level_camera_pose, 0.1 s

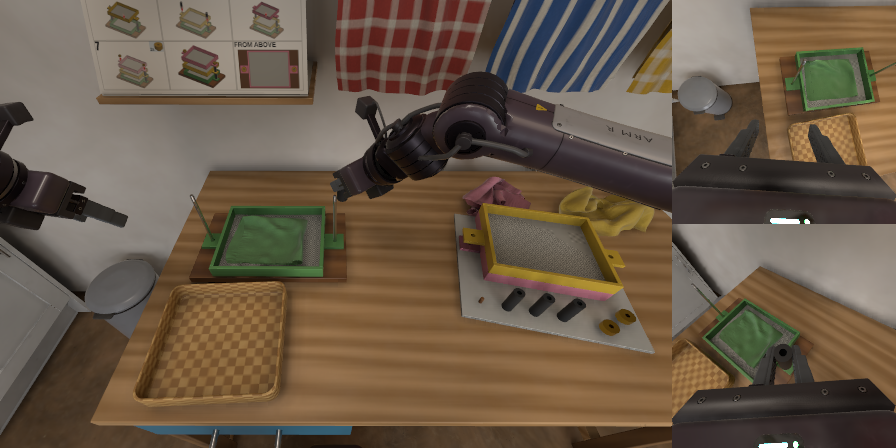R 13 364 447, -45 71 54, 76 0 65, 21. L -383 341 331, 17 89 42, 97 -8 -23, 69. Base. Head 0 47. Camera 595, 0 73 68, 100 0 0
R503591362455571554576500565021 L404585333517589542597492477069 B500500500 E500500

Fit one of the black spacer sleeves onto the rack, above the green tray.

R501591365454571554576500565000
